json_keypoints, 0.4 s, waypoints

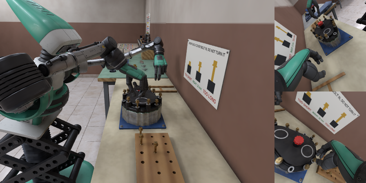R 511 -126 158, 5 -1 -100, 100 -1 5, 7, tips 15 36 124, 24 58 125, 6 58 125, -10 40 67, -22 39 59. L 647 225 119, -1 2 -100, 0 100 2, 30, tips 15 -24 124, 24 -69 125, 6 -69 125, -10 -40 66, -21 -39 60. Base. Camera 485 -762 429, 4 92 -38, 100 -4 1
{"right": {"points": [505.4, -124.8, 277.4, 497.8, -125.6, 156.9, 524.5, -125.8, 158.2], "thumb": [15.1, 35.9, 124.3], "index": [23.6, 57.6, 125.3], "middle": [6.2, 57.7, 125.3], "ring": [-9.7, 40.1, 66.5], "little": [-21.5, 39.1, 59.3]}, "left": {"points": [647.5, 223.4, 238.5, 646.6, 250.4, 119.0, 646.5, 200.6, 118.1], "thumb": [14.5, -24.4, 124.0], "index": [23.8, -69.3, 125.4], "middle": [5.9, -69.0, 125.5], "ring": [-10.0, -40.3, 65.9], "little": [-21.1, -39.1, 59.6]}, "base": [0.0, 0.0, 0.000]}

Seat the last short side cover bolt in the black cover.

{"right": {"points": [505.9, -124.7, 257.5, 498.5, -125.5, 137.0, 524.7, -125.6, 138.3], "thumb": [14.9, 36.7, 124.3], "index": [24.0, 57.3, 125.2], "middle": [5.6, 57.3, 125.4], "ring": [-9.8, 39.5, 65.9], "little": [-21.3, 38.7, 60.0]}, "left": {"thumb": [14.7, -24.6, 124.0], "index": [23.8, -69.1, 125.4], "middle": [5.8, -68.8, 125.5], "ring": [-10.1, -40.7, 65.6], "little": [-20.6, -38.9, 59.5]}}
